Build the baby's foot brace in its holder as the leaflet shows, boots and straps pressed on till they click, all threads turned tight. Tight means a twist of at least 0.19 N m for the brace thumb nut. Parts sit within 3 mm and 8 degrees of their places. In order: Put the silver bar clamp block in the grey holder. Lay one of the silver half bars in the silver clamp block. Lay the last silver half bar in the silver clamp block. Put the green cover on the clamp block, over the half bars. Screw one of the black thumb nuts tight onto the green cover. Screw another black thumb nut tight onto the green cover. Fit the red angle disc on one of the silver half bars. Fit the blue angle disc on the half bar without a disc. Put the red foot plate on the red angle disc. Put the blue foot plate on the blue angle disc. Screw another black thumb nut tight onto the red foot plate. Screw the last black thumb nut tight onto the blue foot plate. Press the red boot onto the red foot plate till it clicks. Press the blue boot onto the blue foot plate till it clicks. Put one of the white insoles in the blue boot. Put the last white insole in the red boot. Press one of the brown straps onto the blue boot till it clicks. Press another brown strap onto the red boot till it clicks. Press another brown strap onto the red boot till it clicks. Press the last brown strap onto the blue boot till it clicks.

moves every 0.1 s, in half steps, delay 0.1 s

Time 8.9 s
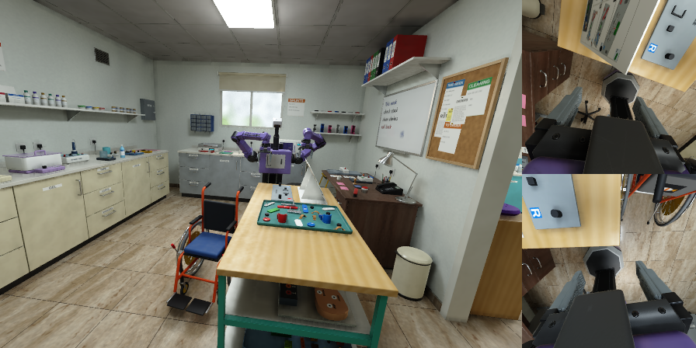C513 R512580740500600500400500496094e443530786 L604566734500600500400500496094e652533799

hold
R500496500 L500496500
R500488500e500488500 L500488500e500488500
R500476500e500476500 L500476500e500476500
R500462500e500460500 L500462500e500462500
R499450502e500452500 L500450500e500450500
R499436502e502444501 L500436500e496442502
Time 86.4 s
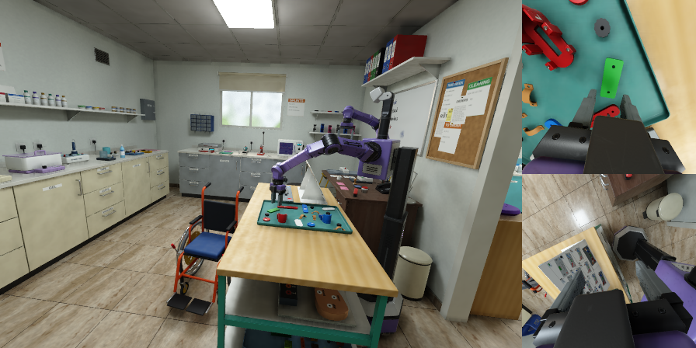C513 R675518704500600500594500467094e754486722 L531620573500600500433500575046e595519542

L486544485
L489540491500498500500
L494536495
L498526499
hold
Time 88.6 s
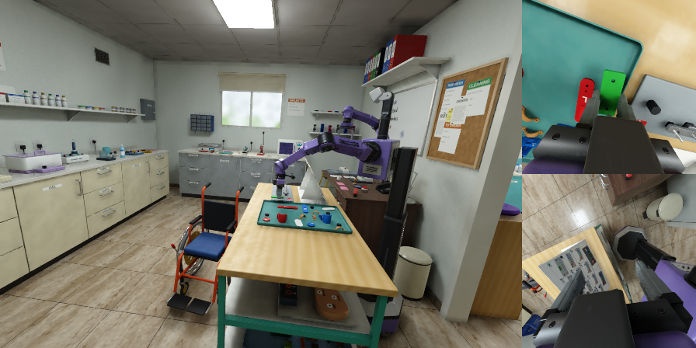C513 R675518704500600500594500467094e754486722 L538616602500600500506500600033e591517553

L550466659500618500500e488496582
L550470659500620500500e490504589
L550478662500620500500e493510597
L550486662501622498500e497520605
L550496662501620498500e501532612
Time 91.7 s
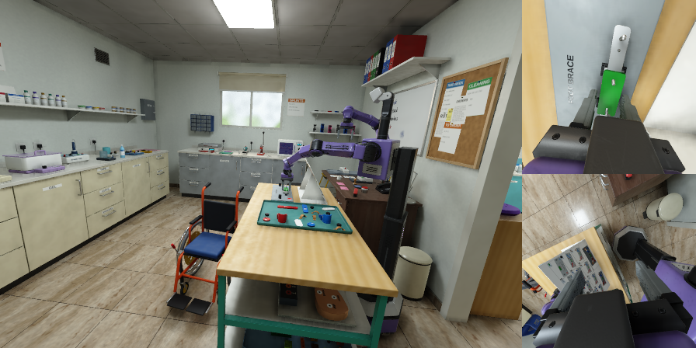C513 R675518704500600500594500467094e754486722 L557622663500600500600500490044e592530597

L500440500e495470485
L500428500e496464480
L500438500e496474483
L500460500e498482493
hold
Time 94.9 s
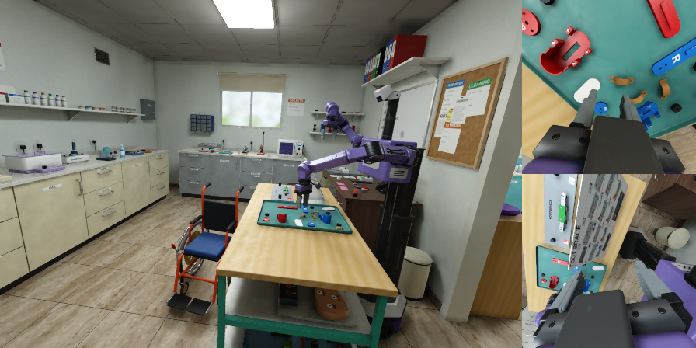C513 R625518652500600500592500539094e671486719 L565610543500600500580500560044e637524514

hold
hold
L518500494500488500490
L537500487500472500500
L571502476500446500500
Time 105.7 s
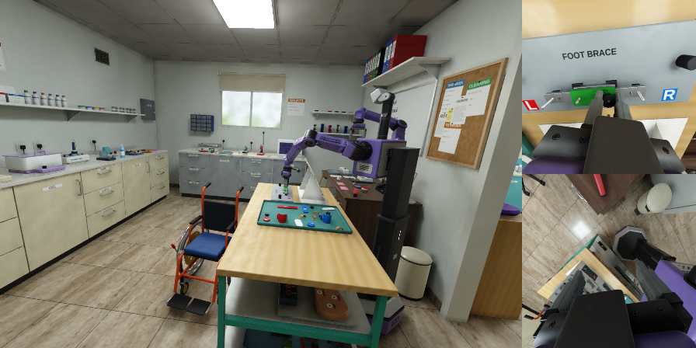C513 R704518712500600500581500441094e785487707 L558618673500600500546500589024e582517608

L501504498500662500500
L503504497500662500500
L503504497500660500500e493528478
L503504497502660501500
L500504497500660500500
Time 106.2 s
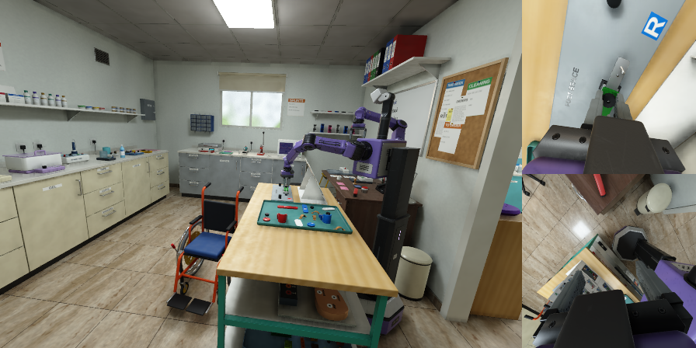C513 R704518712500600500581500441094e785487707 L558618673500600500599500490024e580523603

L500504497500662500500
L500504497500662500500e496526483
L500504497502662501500
L500504497502660501500
L500504497502662501500
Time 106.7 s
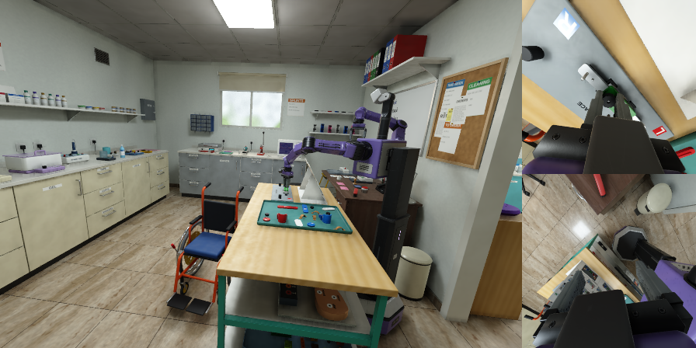C513 R704518712500600500581500441094e785487707 L558619673500600500537500407024e579527600

L498504499502662501500e497520485
L498504499502662501500
L498504499502660501500
L498504499502660501500
Re499500502 L498504499502660501500e499520489
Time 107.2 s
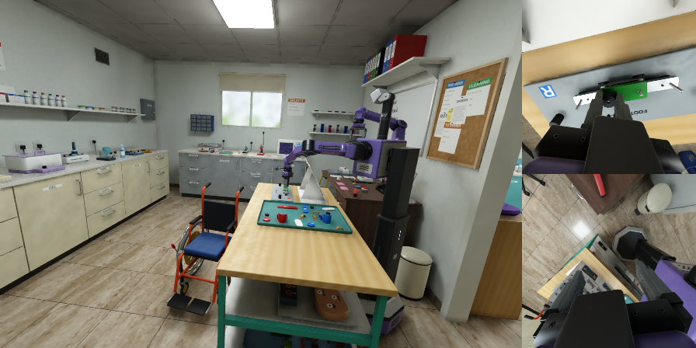C513 R704518712500600500581500441094e785487707 L558619673500600500443500418024e579530599

L498504499502654501500
L498504499502614501500
hold
L498504499500528500500
hold
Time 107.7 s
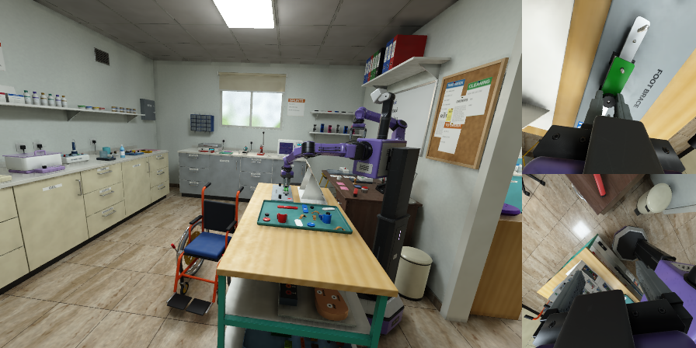C513 R704518712500600500581500441094e785487707 L558619673500600501400500493024e579533597

hold
hold
hold
L500504500500466500510
L500504500500430500500
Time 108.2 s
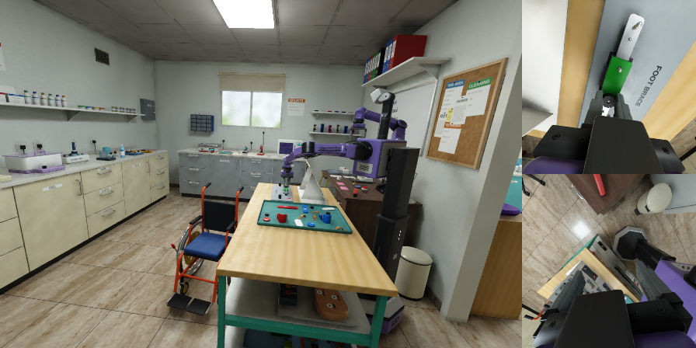C513 R704518712500600500581500441094e785487707 L558619673500600501400500497025e579533597

L500502500500390500500e500490503
L500498500498368499500
L501498498498354499500
L500496500498346499500e500488506
L500498500500344500500
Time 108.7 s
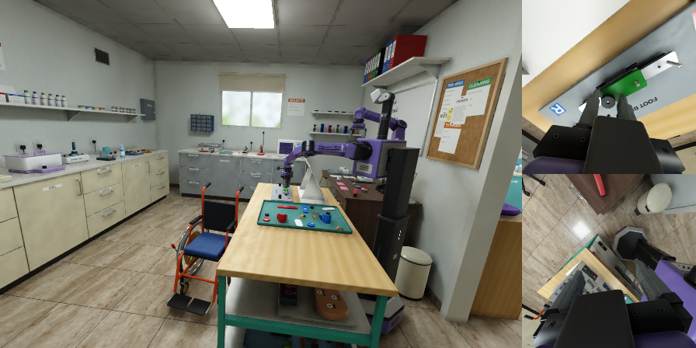C513 R704518712500600500581500441094e785487707 L558619673500600501439501421034e579530599

L500498500500344500500
L500500500500344500500
L500500500498342499500e503482508
L500498500500342497500
L500498500500342497500
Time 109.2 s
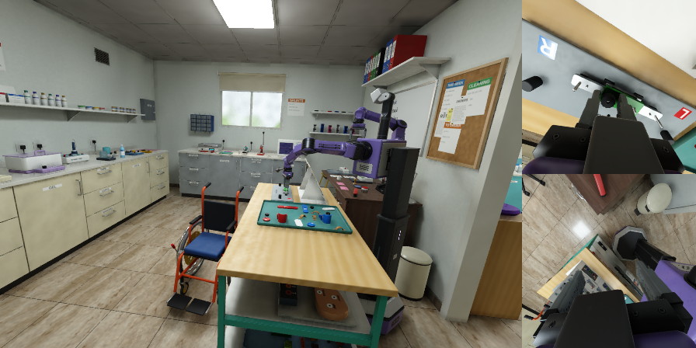C513 R704518712500600500581500441094e785487707 L558619673500600500530501405034e579527600

L500498500500344497500e504478511
L500500500498344499500
L500500500498344499500e504482514
L501500498498344499500
L502498501500344500500
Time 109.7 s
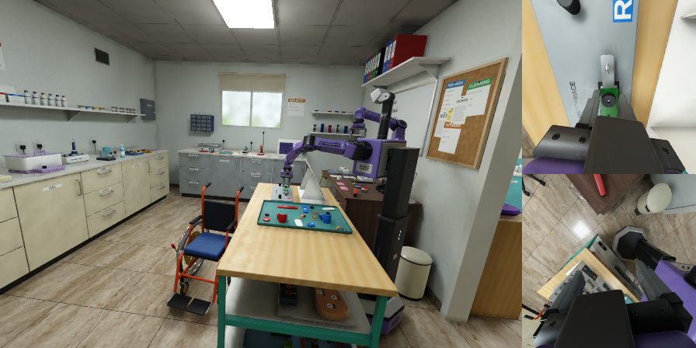C513 R704518712500600500581500441094e785487707 L558619673500600500598500481034e580523602

L501498498500344500500e506476518
L500498500500342500500
L500500500498342499500
L500500500500344497500e510474522
L500498500501344498500
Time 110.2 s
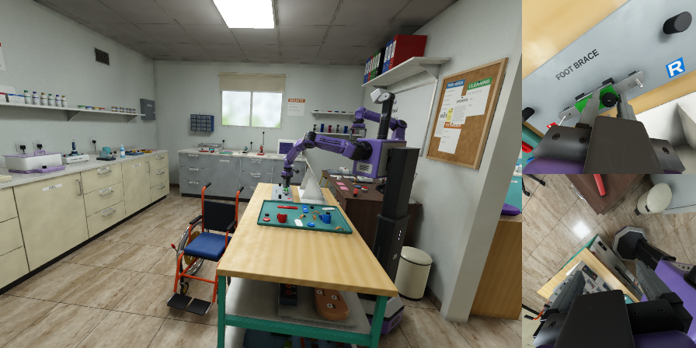C513 R704518712500600500581500441094e785487707 L558619673500600500564500577034e581518606

L500498500500344500500e511474520
L500498500498344499500
L500498500498344499500
L500500500500344500500e519470533
L500498500500342500500
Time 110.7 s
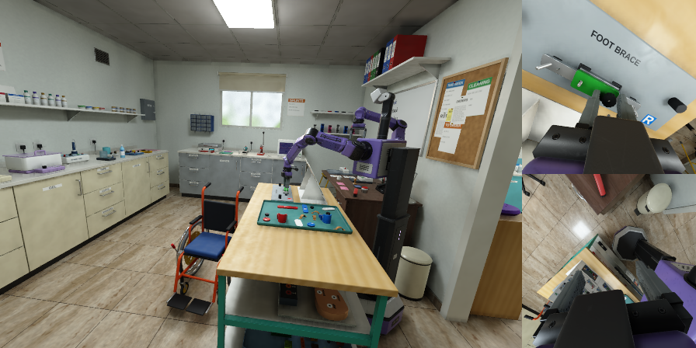C513 R704518712500600500581500441094e785487707 L558619673501600500464500593034e584513611

L500498500500350500500
L500498500500390500500
hold
L500500500500474500500
hold
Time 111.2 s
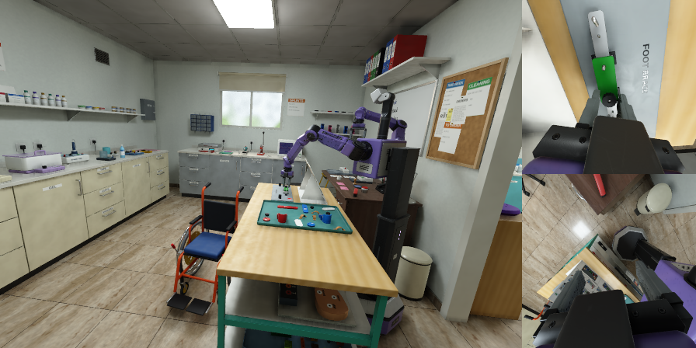C513 R704518712500600500581500441094e785487707 L558618673500600500408500540034e588508618

hold
hold
hold
L500500500500534500467e490510487
L500500500500570500500
L501500498500610500500
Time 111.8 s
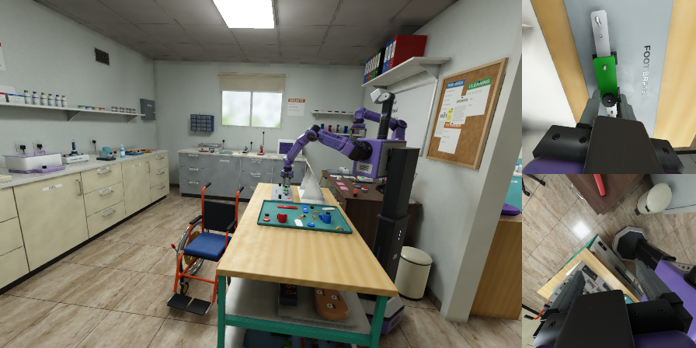C513 R704518712500600500581500441094e785487707 L558618673500600500409500541023e588508618

L501500498500634500500e478528465
L500500500500648500500
L500500500502654501500
L500500500503654500500e479534463
L500500500503656500500
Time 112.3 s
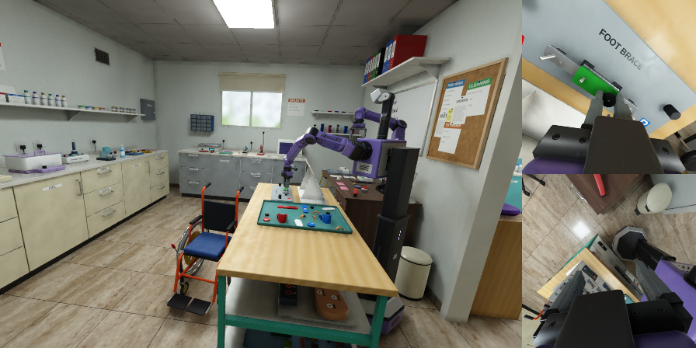C513 R704518712500600500581500441094e785487707 L558618673500600500472500596024e584512612

L500502500501656498500
L500502500501656498500e486534470
L500502500502656501500
L500500500502656501500
L500500500503656500500e491528474
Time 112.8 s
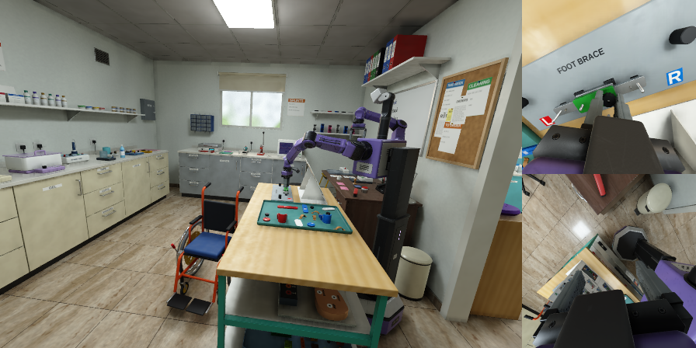C513 R704518712500600500581500441094e785487707 L558618673500600500570500571024e581518606

L500500500501656498500
L500500500500656500500
L501500498500658500500e494526482
L501500498502658501500
L501500498502658501500
